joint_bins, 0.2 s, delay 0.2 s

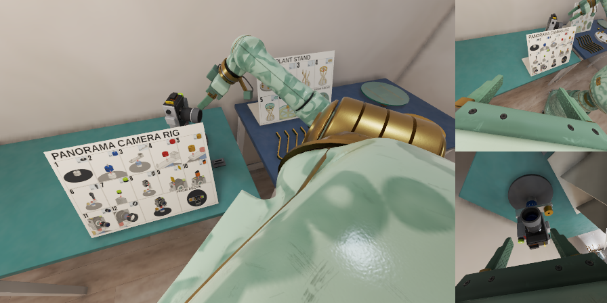R joints 4 56 21 113 96 -94 17, 462 -448 269, 61 19 -77, -36 93 -5, 76. L joints 69 67 -41 93 -91 98 -79, 490 311 411, 23 -72 -65, -96 -29 -2, 110. Torso joints 389. Base. Head -54 50. Camera 93 -62 621, 37 -52 -77, -81 -58 0

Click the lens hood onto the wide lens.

136 137 123 126 138 124 134 177 127 128 128 128 128 127 128 255 129 128 128 128 128 128
